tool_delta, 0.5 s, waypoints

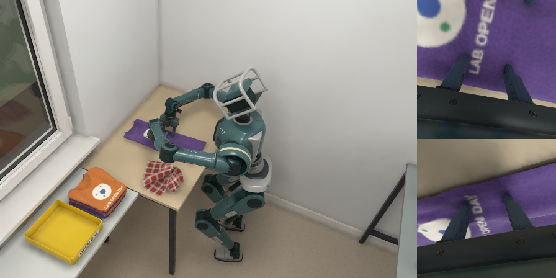R -128 1631 1676, -9 98 -19, 92 0 -39, 54. L -170 1631 1578, 9 97 21, 92 0 -38, 55. Base. Camera 1649, 5 70 71, 100 -7 0

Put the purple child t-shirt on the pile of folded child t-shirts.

R500500504500499500493 L500500505500500500492 B500500500
